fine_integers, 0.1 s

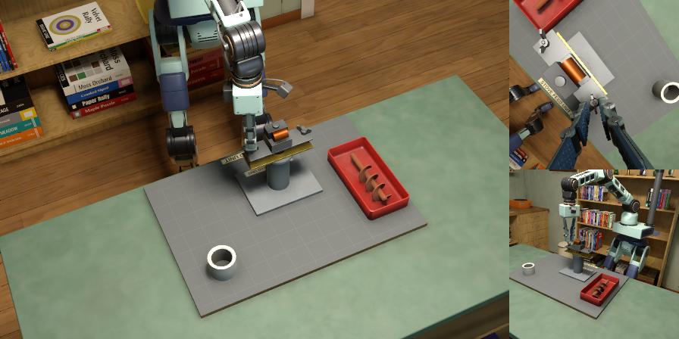R 673 28 215, 1 1 -100, 99 -16 0, 19. Base. Camera 1741 -119 1388, -64 9 -77, 18 98 -3
67303,2758,21491,-23956,-20308,-127,1898,0,0,0

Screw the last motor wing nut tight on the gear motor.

66336,3055,25792,-24412,-19679,-1523,5002,-7,8,1
